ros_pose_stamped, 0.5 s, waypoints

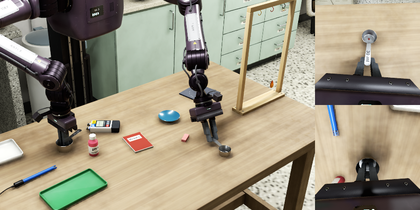R 294 -362 23, 0 0 -100, -100 6 0, 8. L 669 10 26, 47 -16 -87, -34 -94 0, 16. Base. Camera 1375 -1123 922, -56 66 -50, 76 65 1
right_pose: {position: {x: 0.2942, y: -0.3617, z: 0.0231}, orientation: {x: 0.685, y: -0.729, z: 0.000, w: 0.000}}
right_gripper: {position: 0.0083}
left_pose: {position: {x: 0.6694, y: 0.0101, z: 0.0264}, orientation: {x: 0.952, y: -0.167, z: 0.254, w: 0.042}}
left_gripper: {position: 0.0159}
base: {forward: 0.0000, left: 0.0000, turn_left: 0.000}

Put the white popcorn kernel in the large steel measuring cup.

right_pose: {position: {x: 0.2941, y: -0.3615, z: 0.1072}, orientation: {x: 0.685, y: -0.729, z: -0.004, w: -0.001}}
right_gripper: {position: 0.0483}
left_pose: {position: {x: 0.6684, y: 0.0108, z: 0.0278}, orientation: {x: 0.952, y: -0.166, z: 0.254, w: 0.042}}
left_gripper: {position: 0.0449}
base: {forward: 0.0002, left: -0.0001, turn_left: 0.000}
